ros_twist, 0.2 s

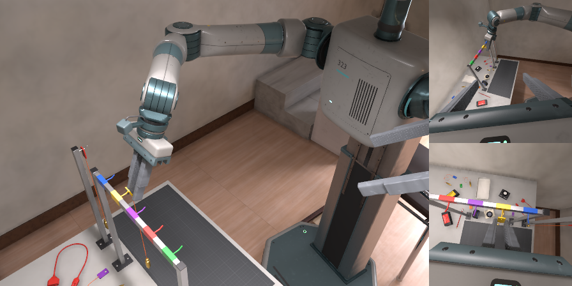R 782 -61 407, 40 8 -91, 19 -98 0, 19. L 426 296 628, 43 -66 -61, -83 -56 1, 128. Base. Camera 916 564 1089, -38 -65 -65, -86 51 0

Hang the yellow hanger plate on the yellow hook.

right_twist: {linear: {x: 0.023, y: 0.006, z: -0.010}, angular: {x: 0.00, y: 0.00, z: 0.00}}
right_gripper: {position: 0.000}
left_twist: {linear: {x: 0.000, y: 0.000, z: 0.000}, angular: {x: 0.00, y: 0.00, z: 0.00}}
left_gripper: {position: 0.128}
cmd_vel: {linear: {x: 0.000, y: 0.000}, angular: {z: 0.00}}
